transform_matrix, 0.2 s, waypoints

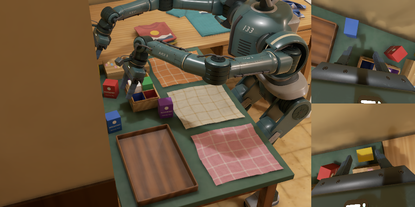R 702 -266 111, 47 0 -88, 2 -100 1, 69. L 622 53 124, 41 4 -91, 10 -99 0, 62. Base. Camera 834 1271 1062, -20 -75 -63, -96 29 -3
right matrix: 0.882 0.025 0.471 0.702 0.026 -1.000 0.004 -0.266 0.471 0.009 -0.882 0.111; gripper: 0.069
left matrix: 0.907 0.104 0.409 0.622 0.094 -0.995 0.044 0.053 0.411 -0.001 -0.912 0.124; gripper: 0.062
base: 0.000 0.000 0.000

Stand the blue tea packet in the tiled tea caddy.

right matrix: 0.882 0.025 0.471 0.702 0.026 -1.000 0.004 -0.265 0.471 0.009 -0.882 0.111
left matrix: 0.897 0.130 0.423 0.652 0.116 -0.992 0.059 0.082 0.427 -0.004 -0.904 0.122
